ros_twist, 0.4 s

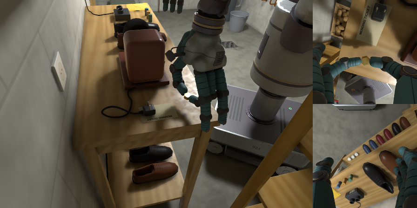R 641 119 180, 0 0 -100, 0 100 0, 202, tips 0 -119 232, 37 116 235, 0 116 235, -37 116 235. L 412 696 39, 7 10 -99, 82 -57 0, 22, tips 0 28 207, 37 -131 229, 0 -22 210, -37 -132 229. Camera 314 1222 488, 28 -68 -68, -92 -39 2

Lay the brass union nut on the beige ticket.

right_twist: {linear: {x: 0.000, y: 0.004, z: -0.001}, angular: {x: 0.00, y: 0.00, z: 0.00}}
right_gripper: {position: 0.202}
right_thumb: {thumb_x: 0.000, thumb_y: 0.000, thumb_z: 0.000}
right_index: {index_x: 0.000, index_y: 0.000, index_z: 0.000}
right_middle: {middle_x: 0.000, middle_y: 0.000, middle_z: 0.000}
right_ring: {ring_x: 0.000, ring_y: 0.000, ring_z: 0.000}
left_twist: {linear: {x: 0.090, y: 0.110, z: -0.022}, angular: {x: -0.11, y: 0.07, z: 0.20}}
left_gripper: {position: 0.007}
left_thumb: {thumb_x: 0.000, thumb_y: 0.000, thumb_z: 0.000}
left_index: {index_x: 0.000, index_y: 0.000, index_z: 0.000}
left_middle: {middle_x: 0.000, middle_y: 0.000, middle_z: 0.000}
left_ring: {ring_x: 0.000, ring_y: 0.000, ring_z: 0.000}
